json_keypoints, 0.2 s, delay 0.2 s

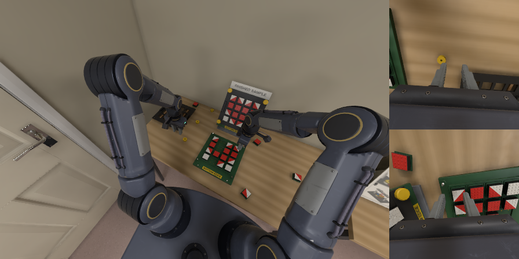R 496 -69 887, 1 1 -100, -98 19 0, 37. L 439 291 909, 0 0 -100, 13 99 0, 31. Base. Camera 42 28 1546, 56 22 -80, 37 -93 0
{"right": {"points": [495.7, -70.0, 1007.2, 524.3, -74.3, 887.3, 468.5, -63.4, 887.1]}, "left": {"points": [438.7, 291.4, 1028.7, 442.5, 316.3, 908.6, 435.6, 265.5, 908.8]}, "base": [0.0, 0.0, 0.000]}

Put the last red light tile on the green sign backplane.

{"right": {"points": [548.5, -148.8, 1012.1, 582.9, -154.1, 892.5, 522.2, -127.6, 892.3]}, "left": {"points": [438.8, 291.1, 1028.8, 442.6, 316.1, 908.7, 435.7, 265.3, 908.9]}, "base": [0.1, 0.0, 0.000]}
